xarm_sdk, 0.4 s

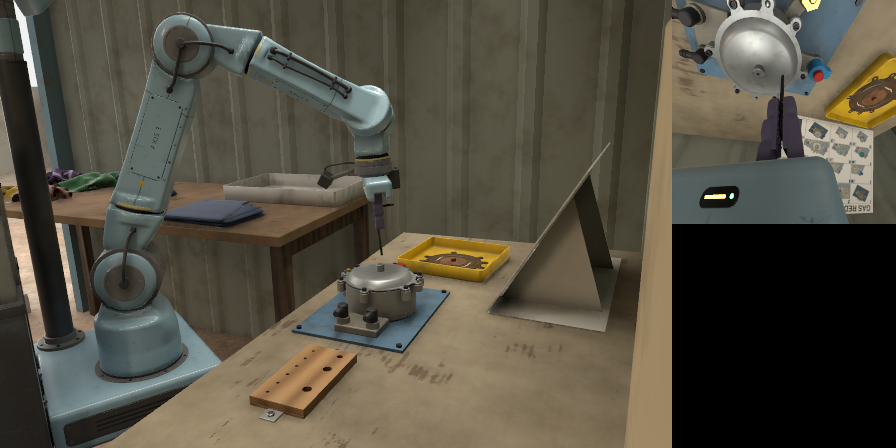R 467 -207 166, 6 -4 -100, 51 86 0, 3. Base. Camera -103 -985 405, 51 83 -24, 85 -53 -4
arm.set_servo_cartesian([466.9, -207.0, 166.3, -179.8, 4.0, 149.0])
arm.set_gripper_position(35)
base.move(0.0, 0.0, 0.0)

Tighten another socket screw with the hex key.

arm.set_servo_cartesian([449.8, -178.0, 165.2, -179.5, 6.4, 193.8])
arm.set_gripper_position(0)
base.move(-0.1, -0.1, 0.0)
